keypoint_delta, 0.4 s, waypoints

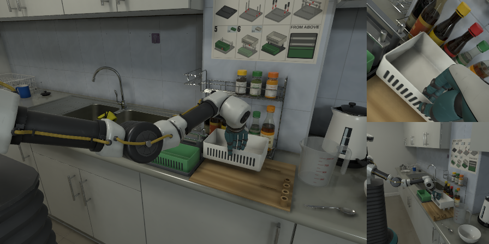R 172 432 760, 0 100 0, 29 0 96, 1, tips 15 38 125, 21 55 127, 4 52 125, -13 53 122, -28 55 109. Base. Camera 1376, 0 38 92, 100 1 0

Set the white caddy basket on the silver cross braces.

R500499493503500512500499503t505539478i498476488m501491494r500493499l500495500 B500500500
